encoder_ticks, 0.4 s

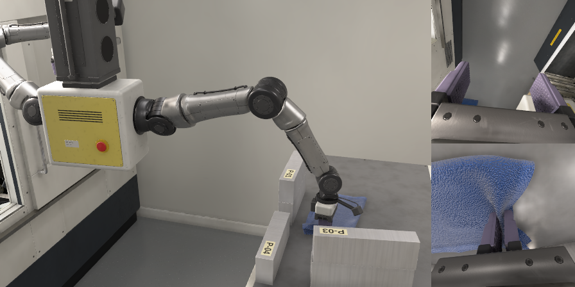R joints 29 113 -109 81 -22 31 23, 0 -781 1280, 0 0 -100, -98 20 0, 8. L joints -14 125 39 118 130 -90 45, 368 316 1687, 0 0 -100, 0 -100 0, 94. Torso joints 762. Camera -1297 -766 2082, 90 24 -37, 25 -97 -3
2375,3331,806,2973,1799,2399,2311,8,1887,3474,2490,3394,3523,1021,2560,94,762

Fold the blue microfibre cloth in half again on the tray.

2322,3373,886,2996,1746,2439,2372,5,1888,3474,2490,3393,3524,1020,2559,94,761
